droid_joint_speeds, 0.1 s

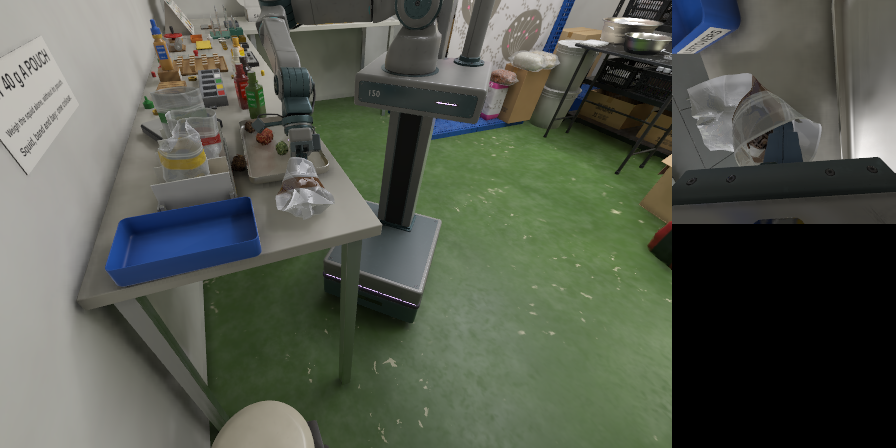R joints 83 92 70 122 71 -40 100, 522 -108 837, 47 32 -82, -67 -47 -57, 0. Torso joints 599. Base. Camera 1029 191 1236, -69 -30 -66, -40 92 0

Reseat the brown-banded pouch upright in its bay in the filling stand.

[-0.29, -0.21, 0.01, -0.09, 0.19, -0.34, 0.14, 0.96, 0.000, 0.000, 0.000, 0.00]
